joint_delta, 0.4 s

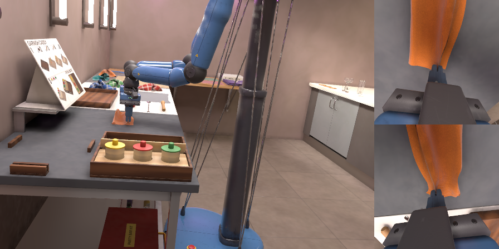R joints -11 13 75 0 -86 -94, 509 -132 882, 3 1 -100, 97 25 3, 2. L joints -23 8 81 -1 -87 -53, 457 63 881, 3 1 -100, -97 -25 -3, 2. Torso joints 840. Base. Camera 124 1554 1286, 3 -97 -26, -99 -6 10

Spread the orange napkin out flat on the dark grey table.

R500488557500476499501 L498495547488469501501 B500500500
